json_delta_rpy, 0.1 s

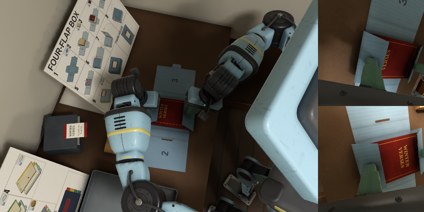R 445 -27 56, 21 27 -94, 85 43 31, 0. L 569 37 56, -21 -28 -94, -85 -42 32, 0. Base. Camera 361 326 943, 20 -32 -93, -82 -58 3

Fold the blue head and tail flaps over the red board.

{"right": {"position": {"x": 4.4, "y": 1.2, "z": -2.0}, "rotation": {"roll": 2.7, "pitch": 3.5, "yaw": 1.2}}, "left": {"position": {"x": -4.5, "y": -1.5, "z": -1.9}, "rotation": {"roll": -2.4, "pitch": -3.2, "yaw": 1.2}}}
